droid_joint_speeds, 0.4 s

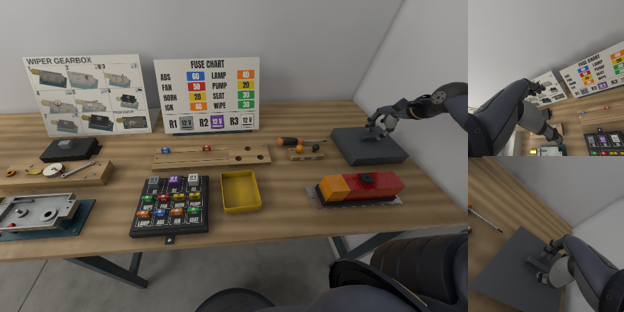R joints 104 99 -105 81 90 -52 -4, 430 -684 82, -1 0 -100, 96 -26 -1, 32, tips 15 23 124, 24 70 125, 6 70 125, -10 40 66, -22 40 59. L joints 135 7 -87 44 93 -98 37, 587 59 523, 0 0 -100, -100 0 0, 96, tips 15 12 123, 21 -106 124, 4 -106 125, -13 -107 122, -28 -104 102. Torso joints 657. Base. Head -20 47. Camera 125 -28 508, 64 -23 -73, -34 -94 0

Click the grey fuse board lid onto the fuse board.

[-0.03, -0.01, -0.04, -0.03, 0.04, 0.06, -0.03, 0.72, 0.000, 0.012, 0.000, 0.000, -0.010, 0.000, 0.000, -0.010, 0.000, 0.000, 0.000, 0.000, 0.000, 0.000, 0.000, 0.00, -0.01, 0.00, -0.01, 0.00, 0.00, 0.00, 0.00, 0.000, 0.000, 0.000, 0.000, 0.000, 0.000, 0.000, 0.000, 0.000, 0.000, 0.000, 0.000, 0.000, 0.000, 0.000, 0.000, 0.000, 0.000, 0.000, 0.00, 0.00]
